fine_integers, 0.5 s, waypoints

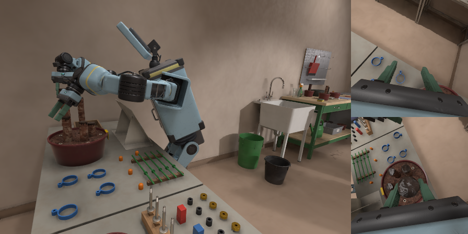R 607 73 1128, -5 50 -87, 100 9 0, 45. L 564 369 1076, 52 37 -77, 57 -82 -1, 64. Base. Camera 271 1249 1301, -24 -94 -25, -97 24 4
60711,7259,112844,-18244,-20034,-4871,4520,56417,36861,107641,-26405,-8305,-9597,6441,0,0,0

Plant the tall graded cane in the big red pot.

60696,7535,108842,-18243,-20017,-4880,3536,56397,36861,107641,-26403,-8304,-9596,6441,-1,10,1
